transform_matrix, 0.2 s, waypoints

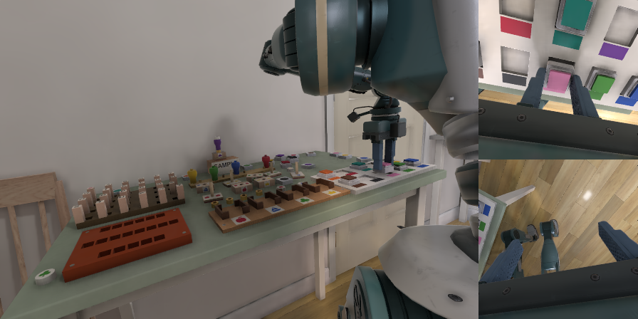R 384 -271 235, 0 0 -100, 0 -100 0, 110. L 342 70 38, 0 0 -100, 71 -70 0, 36. Base. Camera -361 210 211, 91 37 -20, 36 -93 -10
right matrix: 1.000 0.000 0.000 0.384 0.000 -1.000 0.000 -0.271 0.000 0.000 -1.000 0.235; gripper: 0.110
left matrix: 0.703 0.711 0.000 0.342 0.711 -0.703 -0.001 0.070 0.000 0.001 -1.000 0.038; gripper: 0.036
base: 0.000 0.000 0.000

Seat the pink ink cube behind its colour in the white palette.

right matrix: 1.000 0.000 0.000 0.384 0.000 -1.000 0.000 -0.271 0.000 0.000 -1.000 0.236
left matrix: 0.709 0.705 0.005 0.343 0.705 -0.709 -0.001 0.070 0.003 0.005 -1.000 0.034; gripper: 0.027
base: 0.000 0.000 -0.001
